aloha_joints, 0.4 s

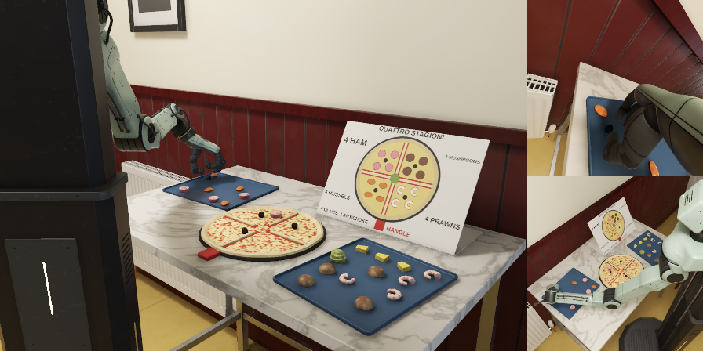R joints 4 34 61 -35 -81 70, 732 -155 888, 0 0 -100, 29 -96 0, 15, tips 22 32 129, 23 81 130, 8 52 89, -13 49 79. Torso joints 730. Base. Camera -917 -423 1390, 96 4 -29, 3 -100 -1
[0.071, 0.588, 1.063, -0.608, -1.421, 1.223, 0.13, 0.022, 0.032, 0.129, 0.023, 0.081, 0.130, 0.008, 0.052, 0.089, -0.013, 0.049, 0.079, 0.730, 0.000, 0.000, 0.000]

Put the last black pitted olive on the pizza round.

[0.072, 0.586, 1.061, -0.605, -1.410, 1.226, 0.14, 0.022, 0.031, 0.129, 0.023, 0.081, 0.130, 0.008, 0.052, 0.088, -0.013, 0.049, 0.079, 0.730, 0.000, 0.000, 0.000]
